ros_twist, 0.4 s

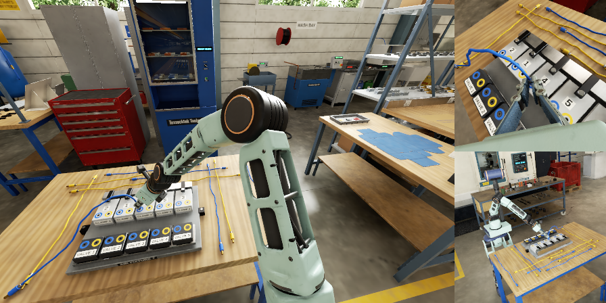R 541 370 107, 34 56 -76, 86 -51 1, 9. Base. Head -12 33. Camera 5 116 670, 82 -17 -55, -20 -98 0

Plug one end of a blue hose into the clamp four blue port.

twist: {linear: {x: 0.000, y: -0.002, z: -0.016}, angular: {x: 0.00, y: 0.00, z: 0.00}}
gripper: {position: 0.000}
cmd_vel: {linear: {x: 0.000, y: 0.000}, angular: {z: 0.000}}
head: {pan: 0.00, tilt: 0.00}
